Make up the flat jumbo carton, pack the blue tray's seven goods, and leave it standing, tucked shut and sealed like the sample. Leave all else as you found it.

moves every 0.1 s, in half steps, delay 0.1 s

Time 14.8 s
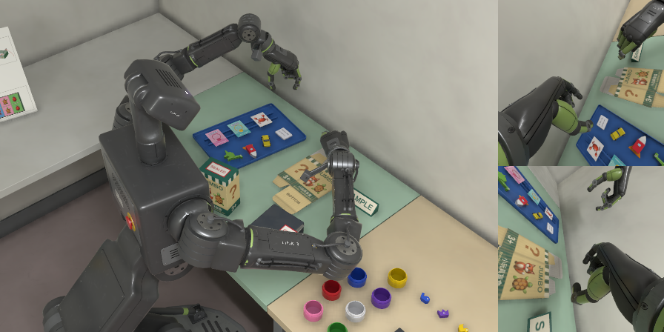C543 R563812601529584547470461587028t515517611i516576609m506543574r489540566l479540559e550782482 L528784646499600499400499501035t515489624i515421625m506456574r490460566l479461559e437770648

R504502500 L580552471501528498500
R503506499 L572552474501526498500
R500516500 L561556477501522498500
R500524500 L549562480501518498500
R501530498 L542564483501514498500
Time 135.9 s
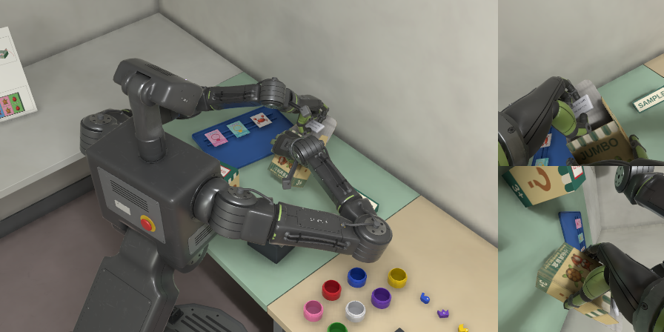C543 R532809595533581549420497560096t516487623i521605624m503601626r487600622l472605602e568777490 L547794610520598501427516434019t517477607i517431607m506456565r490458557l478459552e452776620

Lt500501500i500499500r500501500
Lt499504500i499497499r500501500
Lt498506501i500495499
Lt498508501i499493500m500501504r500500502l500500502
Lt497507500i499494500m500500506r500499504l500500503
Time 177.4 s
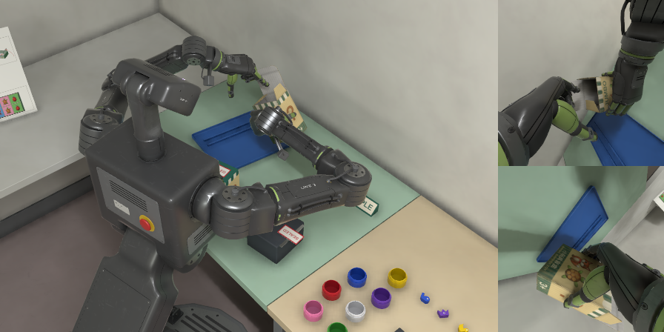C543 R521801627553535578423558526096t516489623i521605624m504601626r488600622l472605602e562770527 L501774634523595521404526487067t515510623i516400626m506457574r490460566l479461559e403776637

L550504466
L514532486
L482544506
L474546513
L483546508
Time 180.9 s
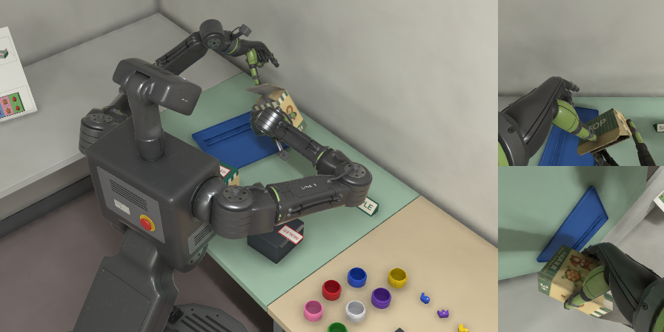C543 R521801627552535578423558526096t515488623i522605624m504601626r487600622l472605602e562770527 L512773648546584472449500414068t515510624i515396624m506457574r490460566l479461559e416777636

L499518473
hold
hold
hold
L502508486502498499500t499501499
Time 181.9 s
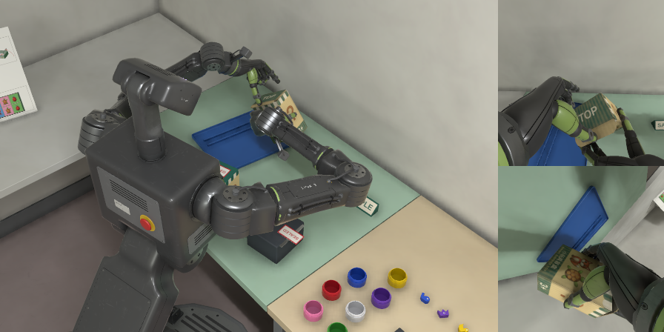C543 R521801627552535578423558526096t516488623i521605624m504601626r487600622l472606601e562770527 L514782639550584478452505412069t514511623i515396624m506457574r490460566l479461559e414785634

L507514492t501498500
L508512494503498498500t502495501
L510512497
L509512498t501495502
Rt495511502r500498500l500501500 Lt502495502
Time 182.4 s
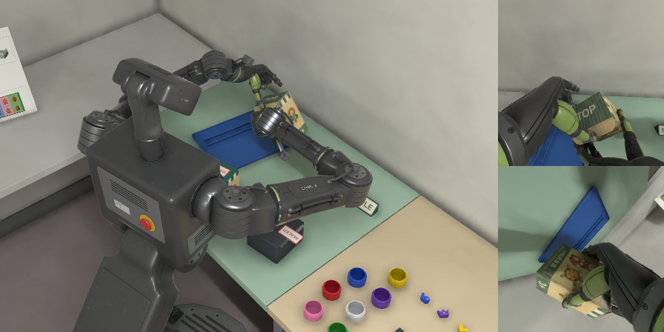C543 R522802627553535577423558526096t519488623i522605624m505601626r488599622l472606601e562770527 L516785639552583482455509411069t515510623i515396624m506457574r490460566l479461559e415787633

L501508494
L493504485498502501500t502495501
Rt494510502l500498501 L487500477492506506500
L484494482482514512500
L484484492472522520500
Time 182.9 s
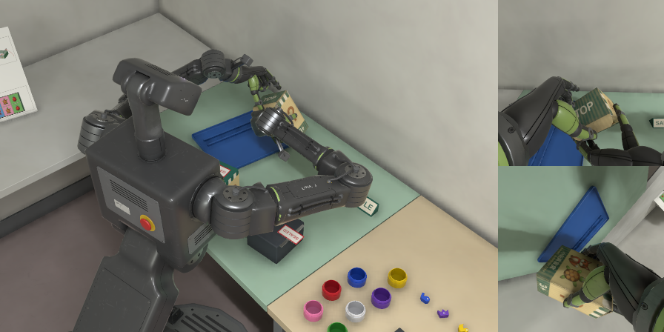C543 R521801627552535578423558526096t517489623i522604624m504601626r488600622l472605602e562770527 L514785635548584475451503413065t516507624i515396624m506457574r490460566l479461559e414787633

Rr500497501l500501499 L487476506465526523500
L493472513463528521500t499502500
L497478515463528521500t499504500
L500486513466526522500
L501492504480516513500
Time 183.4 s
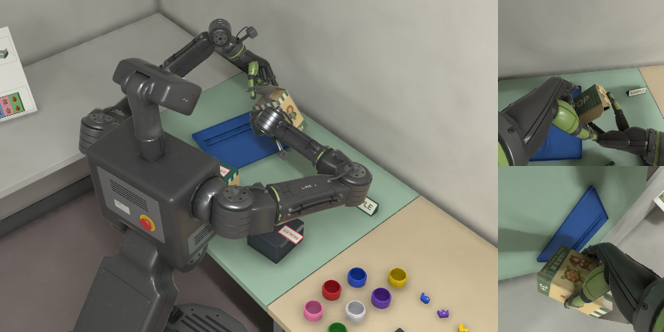C543 R521801627552535578423558526096t515489623i521604624m504601626r487600622l472606601e562770527 L511780637522576439435465433068t516509624i515396624m506457574r490460566l479461559e421778635

hold
L498496497500500500500
hold
L498500501500500500500t500492501i500508501
L500502503497504502500t500486501i500514501
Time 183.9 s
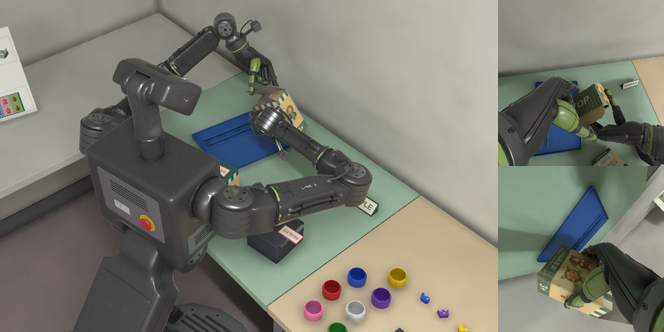C543 R521801627552535578423558526096t515489623i521604624m504601626r487600622l472606601e562770527 L510779637516573434433459438068t515510624i515397624m506457574r490460566l479461559e425775635

L501504504494508505500i500514500
L501504502495508504500t500491500i500504500
Rt500511503r500498500l500501500 L500506497t499496501i500506501m500500499r500500499
L502504496t500487502i501516502m500500497r500500497l500500498
L502502499t500480501i501526501
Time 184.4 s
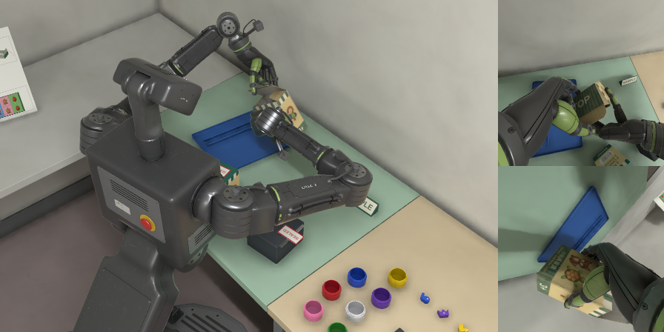C543 R521801627553535577423558526096t516489623i522605624m504601626r487600622l472607600e562770527 L511781638511571431431455443052t516499625i515406625m506457574r490460565l479461559e427774634

Rt499511503r500497501l500498501 L504502499502498499500i501524500m500500497r500500497l501500497
L504504499t500481499i501523499m500500497r500500497
Rm500492501r500496501l499500500 L503504498502500499500t500486497i502517497m500500497l501500498
Rr500496501l500502499 L502504496502500499500t500486496i502518496m500500497r500500497l500500498
L502502496502498499500t499491498i501515497m500500497l500500498
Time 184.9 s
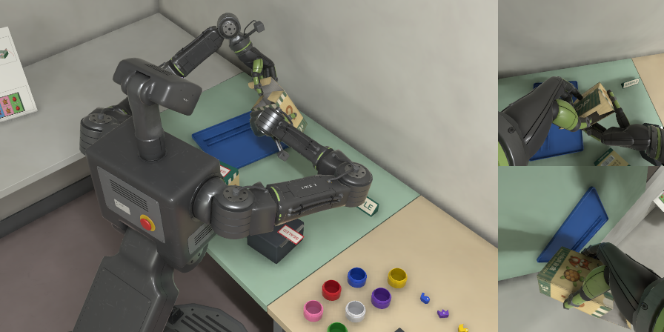C543 R521801627552535578423558526096t517487623i522605624m504601626r487601622l472607601e562770527 L512782639513572432432457441022t516477624i516426626m506456569r491460561l480461556e427775634

Rt498512503r500497501l500499500 L502502496t499499500i500508499m500500497r500500497l500500498
Ri500494502l499497502 L503502498t500504501i500502500m500500497r499499498l500499498
L504502499t500506501i500499500m500499498
Rl499500500 L504502499i500499500m500499500r499498500l500499500
L503502498t500503500i499499500m500500503r500499502l500500501
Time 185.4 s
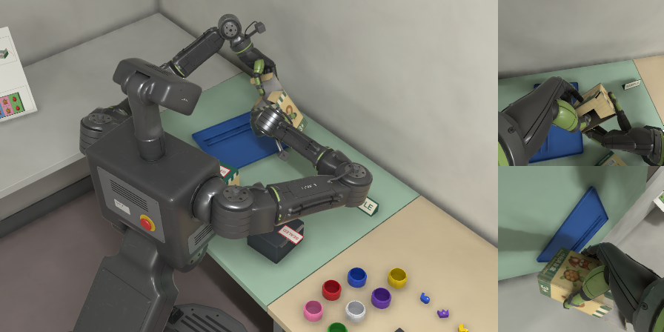C543 R521801627552535578423558526096t517488623i522605624m504601626r487601622l472607601e562770527 L513782640514573433432458440019t515477624i516430625m506456565r490460558l479460553e428775634

Lt500502500i499499500m500501504r500499503l500500502
Li500499500m500501504r500500503l501501503
Lt500501500i500499500m500500503r500500503
Lt501501500m500500503l501501502
Lr500500502l500500502
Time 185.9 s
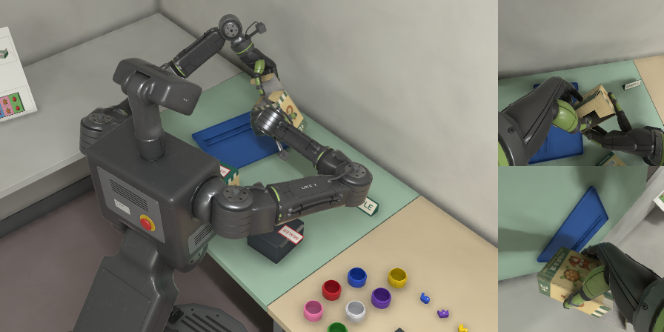C543 R521801627552535578423558526096t517488623i522605624m504602626r487601622l472607600e562770527 L513783640514573433432458440023t515480624i515428625m506456569r490459562l479460556e428775634

Rt497511503m500493500r501498500 Lm500500502
Li500500501
L499498498
L501500502i500501500
L505500503t500501500i500500499m500500499
L503498500t500503500i500497499
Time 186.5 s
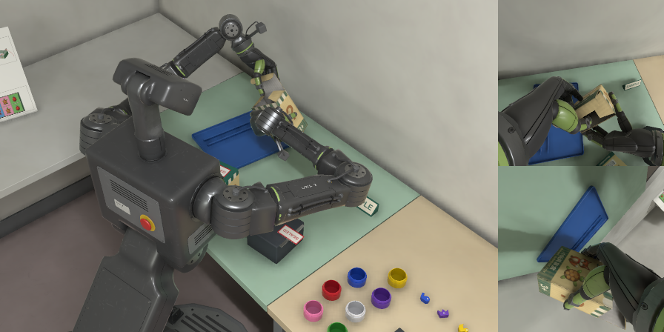C543 R521801627552535578423558526096t516487623i522605624m504602626r488602622l472607600e562770527 L514783640514573433432458440025t516481624i515427625m506457571r490459564l479460558e428775634

L496494498502500499500t500506500i500495500
L488486497506496495500t500510500i500490500m500500502r500500501l500500501
L483478498511492494500t500510500i500492501
L481476495512492493500t500506500i500494500m500500503r500500502
L481478492511492491500t500501500l501500501
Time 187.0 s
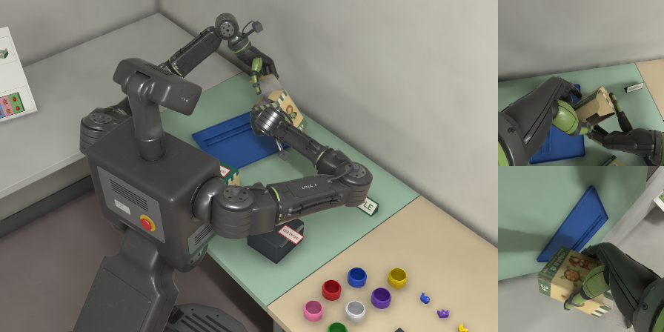C543 R521801627552535578423558526096t515487623i522605624m504602626r488602622l472607600e562770527 L512780641518576437433463436041t515492624i515417625m506457573r490459564l478460558e426775634

L480482488509490493500i500499500r500501501
L482484486511492494500t500498500
L488490492
Rt500512503i499493502m501492500r499496501 L496496495502498499500
hold
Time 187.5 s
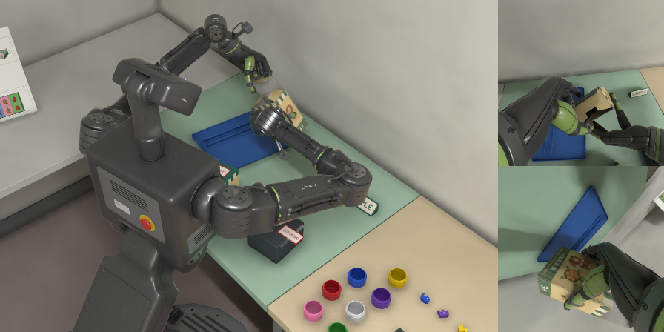C543 R521801627552535578423558526096t515487623i522605624m504602626r488602622l472607600e562770527 L508777639526579445435472429041t515491624i515415625m506457574r490460566l479461559e419777636

hold
hold
L491490502500504500500t500494500i500506500
L488482507497508502500t500488500i500512500
L492482512488512507500i500512500
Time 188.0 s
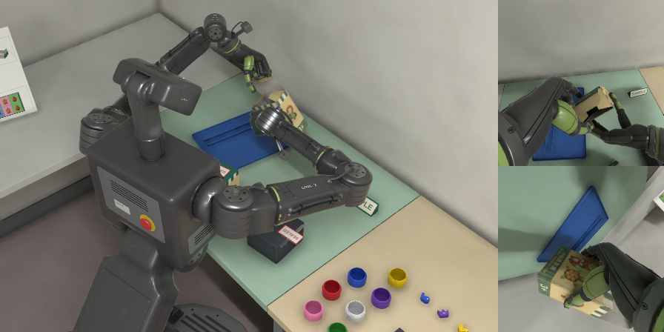C543 R521801627552535578423558526096t516489623i521605624m504602626r487601622l472607600e562770527 L507776639525579444435471430036t515488624i515419625m506457574r490460566l479461559e419777636

L500488513482516512500t499490500i500512500
L506492513477518516500t499491500i500511500
L507492512474520518500t500492500i500505500
L507492512472522520500t500501500
L506492511474522518500t501499499i501505499m500500499r500500499l500500499
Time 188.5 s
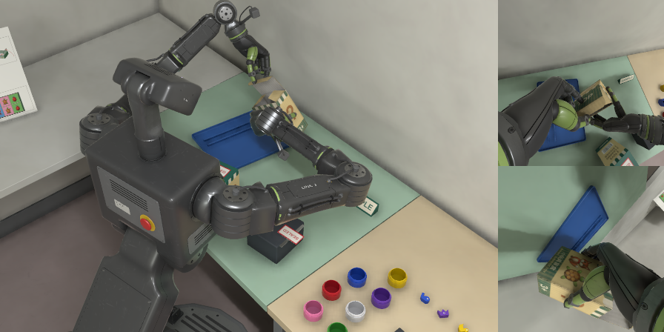C543 R521801627552535578423558526096t516489623i521605624m504602626r487601622l472607600e562770527 L507773643505567426430450449014t515474624i515433626m506457574r490460566l479461559e428768635

L498492504489510509500
L493492501506496498500t500497500i500503500m500500501r500500501l500500501
L489490499514488492500t500497501r500500501
L488490497517486486500
L488490494525480483500
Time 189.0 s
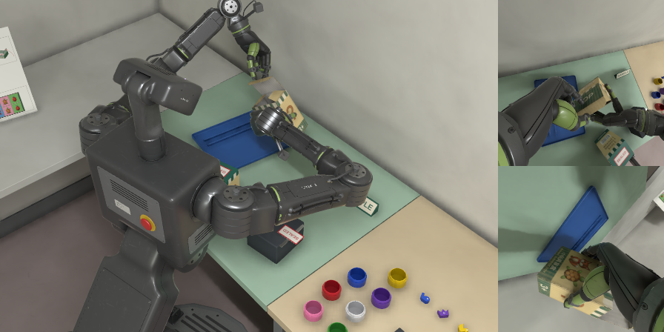C543 R521801627552535578423558526096t516489623i521605624m504602626r487601622l472607600e562770527 L507771644502566425430448452012t515473624i515437625m506457574r490460566l479461560e433763634

L487490490529476479500t500498499i500502499m500500499r500500499l500500499e436534515
L489492486522484485500t500497500i499500500m500499500r499500500
L492500483508492494500t500497500i500502500m500500499r500500499
L494508477515488490500t500498500m500500499r500500499l500500499
L490514467531476481500t499500500i500499500m500500501r500500501l500500501
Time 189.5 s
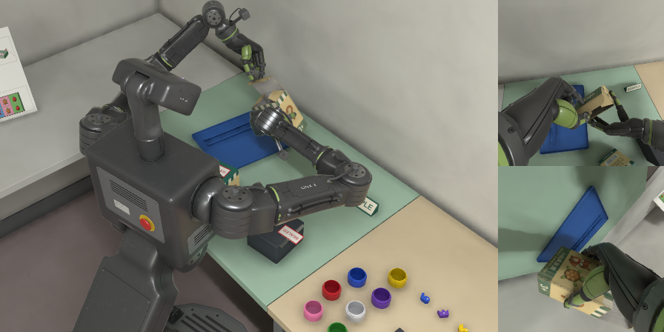C543 R521801627552535578423558526096t516489623i521605624m504602626r487601622l472607600e562770527 L505771642521577440433466434008t515470624i515438625m506456574r490460565l479461559e420770637

L487516462540468473500m500500501r500500501
L491518459542468472500t500501500
L500520467536474474500
L507520479528480480500
L511520489523482484500
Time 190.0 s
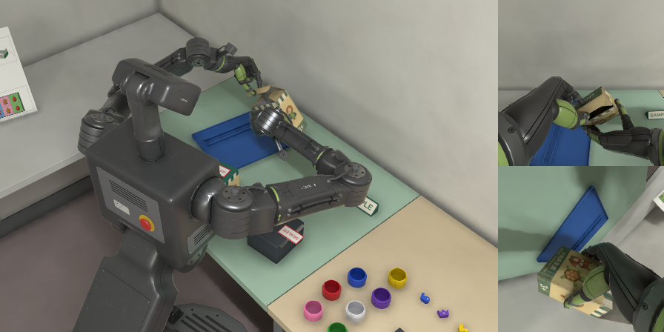C543 R521801627552535578423558526096t516489623i521605624m504602626r487601622l472607600e562770527 L504776635550584478451507413009t515470624i515436625m506456574r490460566l478461560e407782636

Rt498510503m500492500r501498500 L513518490523482484500t500499500
L510514490520484487500
L507510492515488490500
L503504495509494495500i500501500
L500500497503498498500
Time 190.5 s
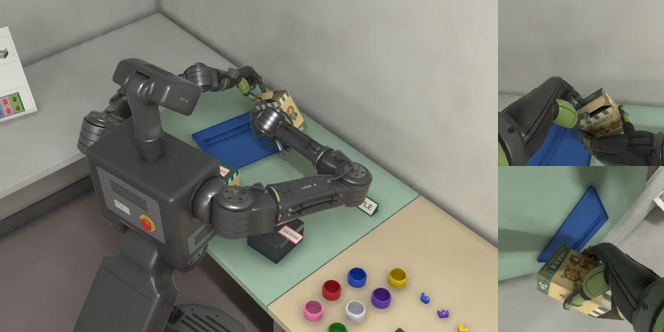C543 R521801627553535578423558526096t516487623i521605624m504602626r487601622l472607600e562770527 L507781634561579500465527411009t515470625i515436625m506456574r490460566l478461560e407789633

hold
Lt500498500
hold
L502500499498502501500
L504500499495502504500i499500500
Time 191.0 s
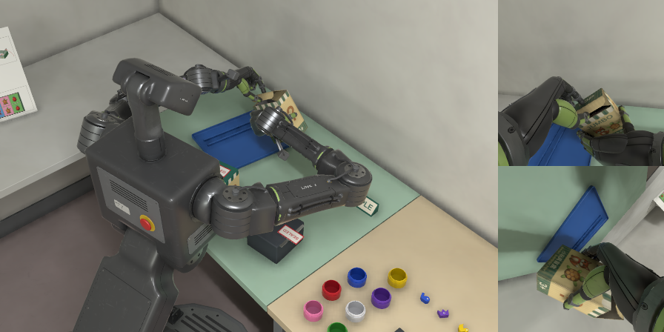C543 R521801627552535578423558526096t516487623i521605624m504602626r487601622l472607600e562770527 L507781634561579501465528411008t515470625i515437625m506456574r490460566l478461560e407789633

L506500501
L508502501
Lt501499499
L502500499
hold
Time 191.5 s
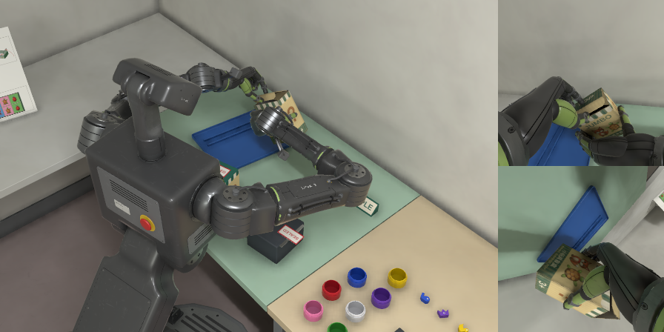C543 R521801627553535577423558526096t516487623i521605624m504601626r487601622l472607600e562770527 L509781634560580499464526410008t514470625i515437625m506456574r490460566l478461560e409789633

hold
L500500497503496498500i500502500
Rt496512503i501493502m500493500r500497501 L501502494511494494500t501495499i501506499m500500498r500500498l501500498
L503504490512492493500m500500497r500500497
L503504490511492491500t501494499m500500497l501500497
L502502493506494495500m500500497r500500497
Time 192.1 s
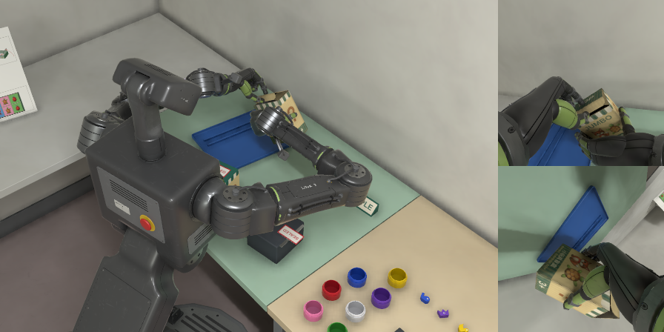C543 R521801627553535577423558526096t516487623i521605624m504602626r487601622l472607600e562770527 L509782634562578506468532411006t515469624i515439625m507456573r490460565l479460559e409791632

Rm501493500r501498500 Lt500495499i500504499m500500497r500500497l500500498
Li501505498m500500497l500500498
L500498497m500500497r500499498l500500498
L500498497498504501500t500497499i500504499
L500498497483514511500t500499500i500501500m500500501r500500501l500500501
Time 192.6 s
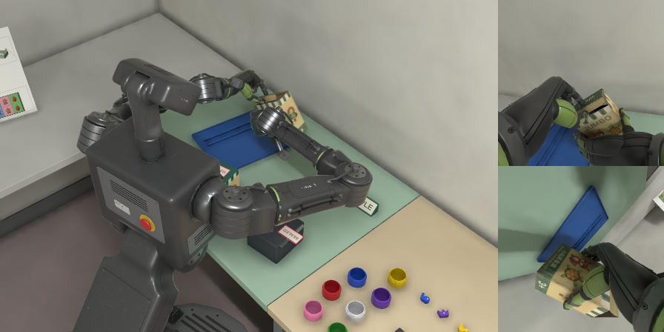C543 R521801627552535578423558526096t516487623i522605624m504602626r488601622l472607600e562770527 L509782634564576510471535411004t515467624i516440625m507456568r490460561l479460555e410792631

L500498497469524522500t500501500i500498500e498466517
L500496497471524521500t500502500
L499498496478518515500
L500498497482514512500
L500500497482514512500t501499500i500501500
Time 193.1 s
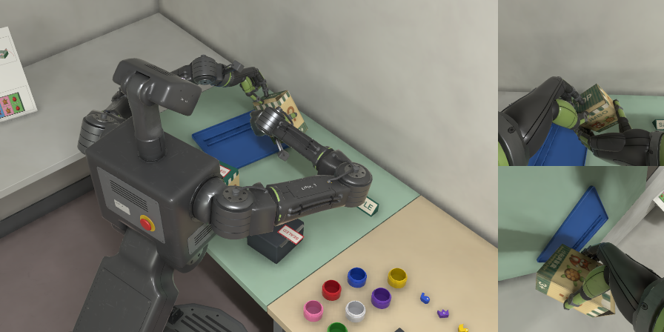C543 R521801627552535578423558526096t516487623i522605624m505602626r488601622l472607600e562770527 L509782633553583484454512412007t515469624i515437625m507456569r490460562l478460556e409786634

L503502498478516515500
L503504498478518517500t500499500
L504502499476520519500i500502500
Rt498512503r499497501 L504502499477520516500i500502500
L505504496482514512500i500502500
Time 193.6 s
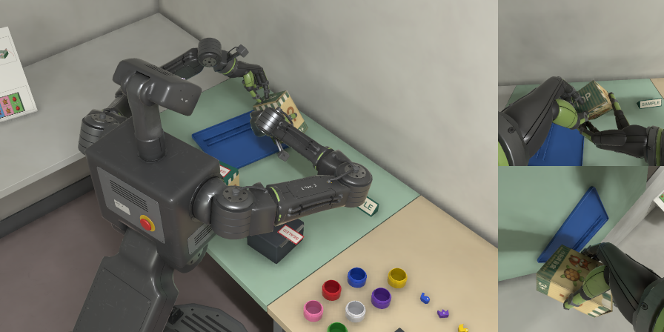C543 R521801627552535578423558526096t516487623i522605624m505602626r488601622l472607600e562770527 L509782633538584460441488420007t515468624i515437625m507456569r490460562l478460556e413782635

L505506493491508507500i500502500
L502508493495504504500
L502508493
L502506496i499498501
Li499497501
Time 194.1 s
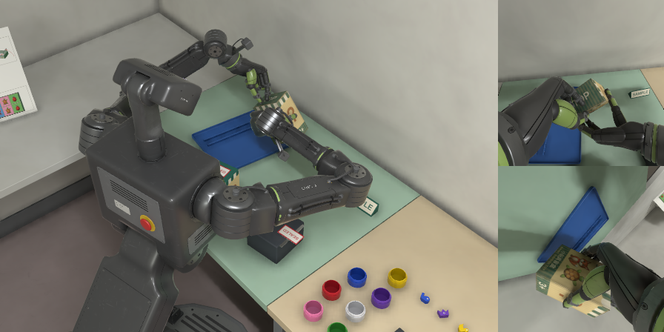C543 R521801627552535578423558526096t518488623i522605624m505602626r487601622l472607600e562770527 L510783632530581450437478426004t515468624i516441625m507456569r490460562l478460556e416781635

Li499496501
Li499495501
L499502496t500505500i499489501
L494496499t500509500i499484501m500500502r500500502l500500502
Rt495511502r501498500 L490486503i499483501
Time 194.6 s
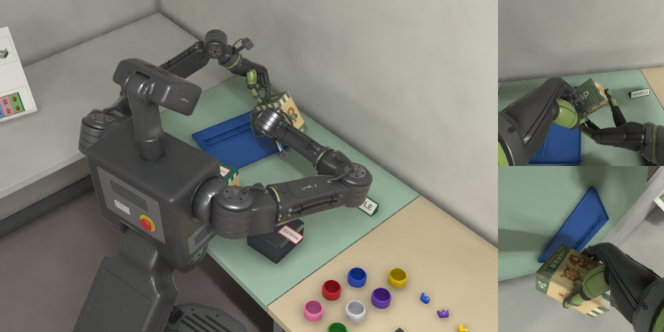C543 R521801627553535577423558526096t518488623i522605624m505602626r487601622l472607600e562770527 L510783632530581450437478426006t515469624i516439625m507456569r490460562l478460556e416781635

R502492496501498502500 L483474511503498500500i499486500m500500502r500500502
R504490489 L478464517507494499500i499491500m499500502r500500502l500500501
R515484478501496507500 L479470522514486499500t500501501i500502500m499500503l501500501
R522476467501492512500 L482484522523478500500i500507500r500500502
R532470457501490514500 L486498524530472499500
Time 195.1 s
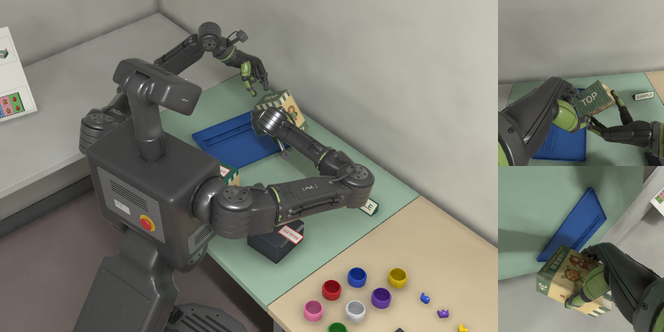C543 R522799625550536579421556525096t514489623i522605624m505602626r488601622l472607600e563769524 L506777636532584456440482422023t515477624i514422626m506456573r490460565l478460559e414777636

R536464451501488517500t500510503i499494502r500497501 L490506523533468497500l500500501
R538462452501488517500 L491510525534466498500i500502500
R537464453501488517500 L490510526534466498500
R537464453501488517500 L491510527534466498500
R537462453501488517500 L491510525534466498500
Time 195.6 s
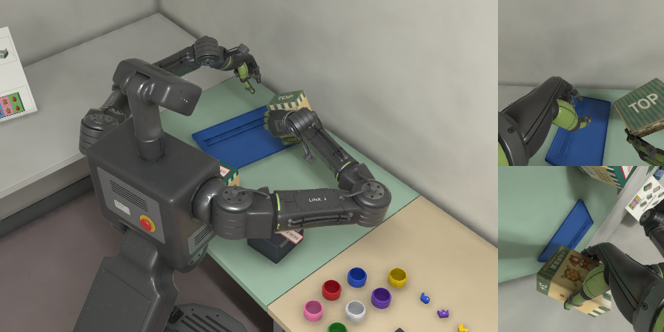C543 R532791614535542584411543516096t515487623i522605624m504602626r487602622l472607600e569764504 L503779644541591493466508406020t515477625i515428626m506456574r490460566l479461560e411777637

R537462453501488517500 L493510523533466497500
R535466454501488517500t500512503m499492500r500497501 L493510526533468497500e513502497
R534466456501488517500 L491512527534468498500e518502496
R532466457500488516500 L493512526534466498500e526506495
R529470462500490513500 L493514526534466498500e529510492
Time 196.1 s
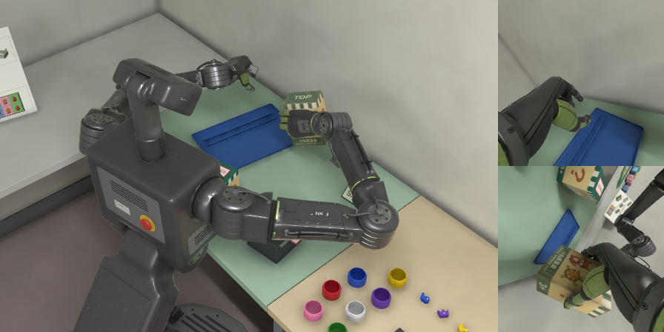C543 R542781601518545587404527506096t516488623i521605624m504602626r487602622l472607600e570762487 L501782653538586534495538408020t515477625i515428626m506456574r490460566l479460560e414778636

R524474469500490513500 L494512528536466497500e531510491
R517478474500492510500 L494512528533466497500e533512490
R517480476500494510500 L492514529533466497500e537508489
R517480476500494510500 L492514529534466498500e536510487
R515480478501494507500 L495512529534468498500e538532477
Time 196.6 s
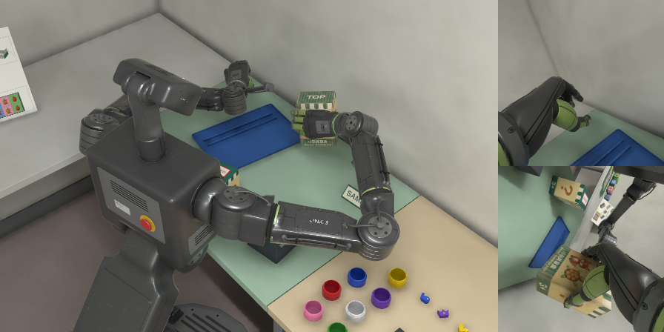C543 R548775593505547588401516498096t516489623i521605624m503602626r487601623l472607600e569763480 L499786662523569569523565427020t515477625i515428626m506456574r490460566l479460560e422781634

R514480479501494507500 L494514528533468497500e538552467
R512484480501494507500 L493514526530470496500e534552466
R509486485499496506500 L495510519524478499500e528538470
R505490491500498503500 L496504514516486500500e519524479
R501492494 L495500507507492499500e511508491
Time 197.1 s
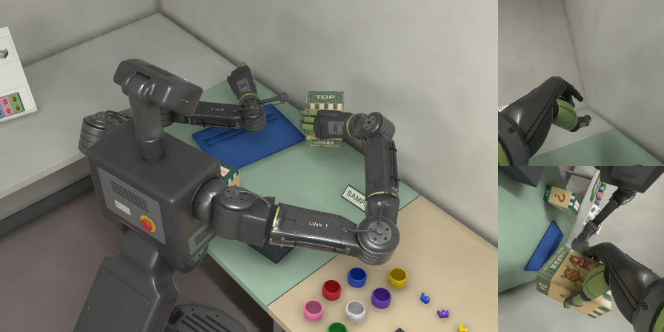C543 R552771588497547588401509492096t516489623i521605624m503602626r487601623l472607600e568763477 L497789670502546589540581457020t515477625i515428626m506456574r490460566l479460560e431791627

hold
hold
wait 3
R496498501 L496498501
R494498502
hold
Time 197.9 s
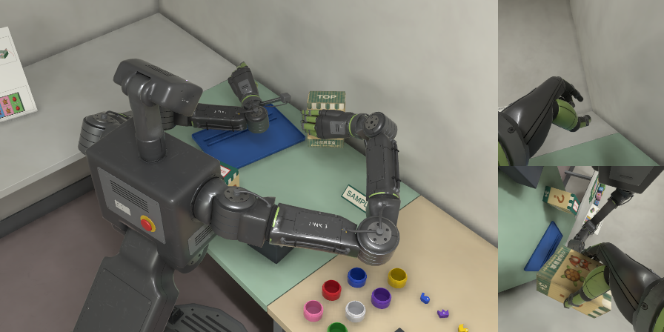C543 R553770587497546589401508492096t516489623i521605624m503602626r487601623l472607600e568763477 L497789671499544590541582461020t515477625i515428626m506456574r490460566l479460560e432792626

R496498501
hold
Rt498510502m501492500r501498500
E493500
E472500
E440500
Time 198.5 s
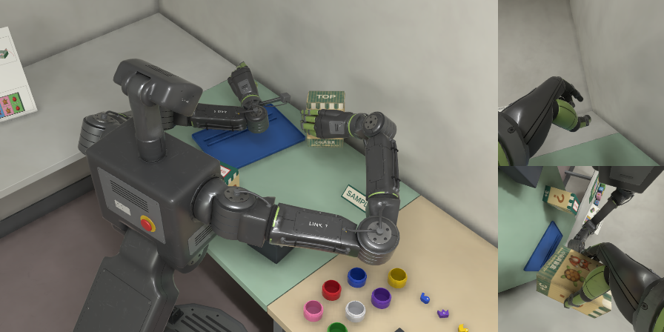C543 R553771587497546589401508492096t516489623i521605625m504601626r487601622l472607600e568763477 L497789671499544590541582461020t515477625i515428626m506456574r490460566l479460560e432792626

E406500
L497498500 E378500
E361500
E357500
E366500
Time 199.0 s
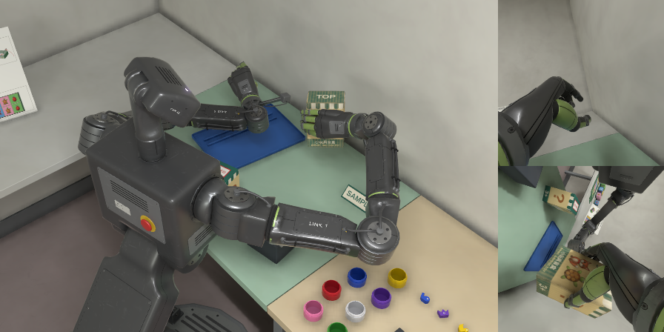C543 R553771587497546589401508492096t515489623i522605625m504601626r488601622l472607600e568763477 L497789671499544590541582461020t515477625i515428626m506456574r490460566l479460560e432792626

E388500
E420500
hold
hold
Rt500510503r500498500
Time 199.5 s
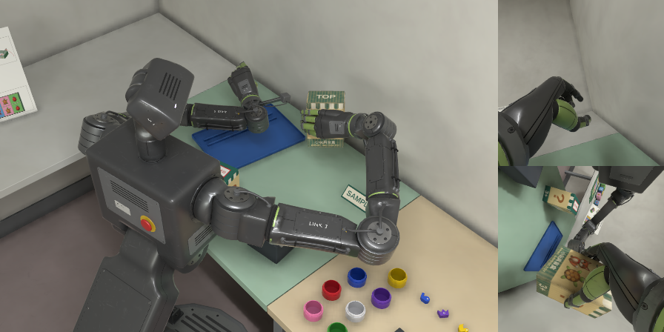C543 R553771587497546589401508492096t515489623i522605625m504601626r488601622l472607600e568763477 L497789671499544590541582461020t515477625i515428626m506456574r490460566l479460560e432792626

hold
hold
hold
hold
E503500
E520500
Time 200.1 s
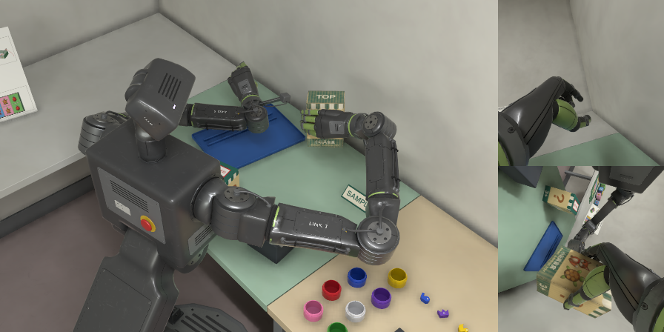C543 R553771587497546589401508492096t516487623i522605625m504601626r487601622l472607600e568763477 L497789671499544590541582461020t515477625i515428626m506456574r490460566l479460560e432792626

E548500
E581500
E611500
E635500
E649500
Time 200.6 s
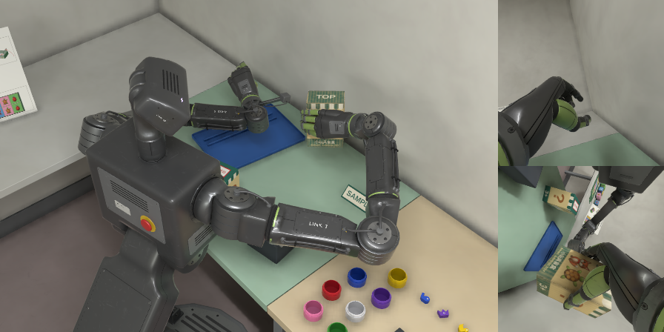C543 R553771587497546589401508492096t516487623i522605625m504601626r487601622l472607600e568763477 L497789671499544590541582461020t515477625i515428626m506456574r490460566l479460560e432792626

E654500
E648500
E633500
E608500
E575500
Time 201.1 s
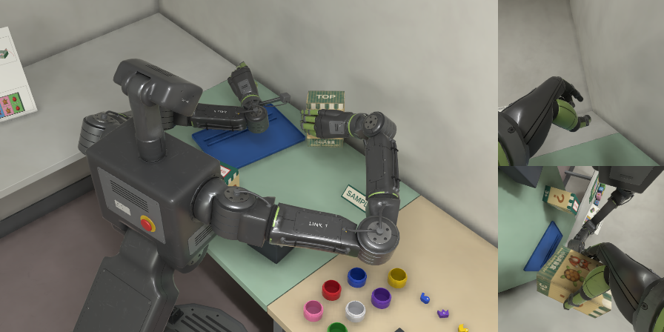C543 R553771587497546589401508492096t516487623i522605625m504601626r487601622l472607600e568763477 L497789671499544590541582461020t515477625i515428626m506456574r490460566l479460560e432792626

hold
hold
hold
hold
hold
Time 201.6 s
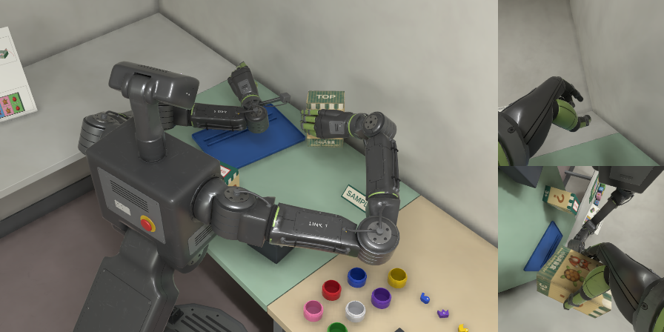C543 R553771587497546589401508492096t516487623i522605625m504601626r487601622l472607600e568763477 L497789671499544590541582461020t515477625i515428626m506456574r490460566l479460560e432792626

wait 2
B499499500
B494494500
B486486500
B478478501
B470471501
B464465501
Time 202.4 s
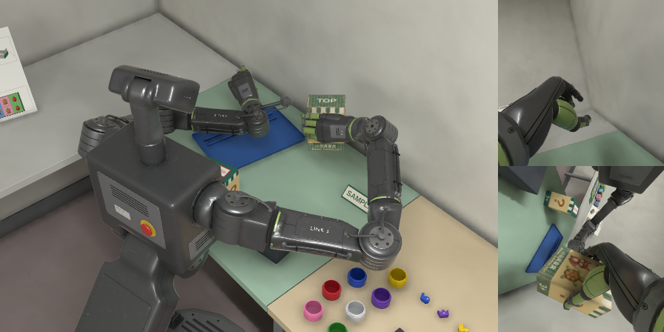C543 R553771581497547588401508492096t516487623i522605625m504601626r487601622l472607600e569763470 L497789665499544590541582460020t515477625i515428626m506456574r490460566l479460560e433792619

B459459501
B455456501
B453454501
B453454501
B454455501
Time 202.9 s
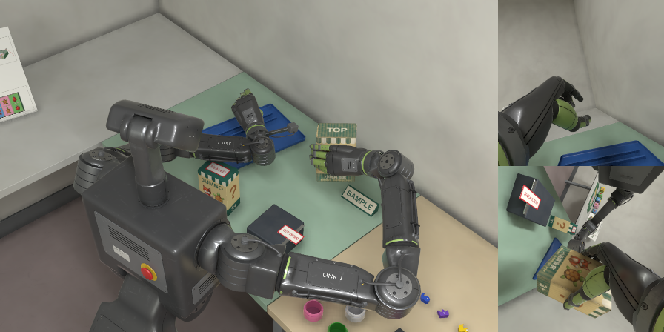C543 R557771549496546589401508492096t516487623i522605625m504601626r487601622l472607600e573763439 L501789633498544590541582461020t515477625i515428626m506456574r490460566l479460560e436792587

B456456501
B460460501
B465465501
B471472501
B479480501
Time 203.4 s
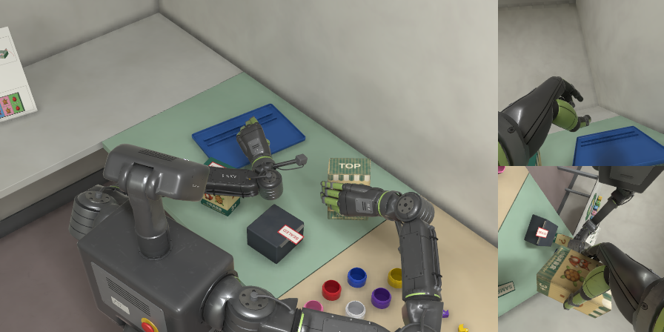C543 R561771517496546589401508491096t516487623i522605625m504601626r487601622l472607600e578763409 L505788601498543590541582461020t515477625i515428626m506456574r490460566l479460560e440792556

B487487501
B494494500
B496494500
B492487500
B485475501
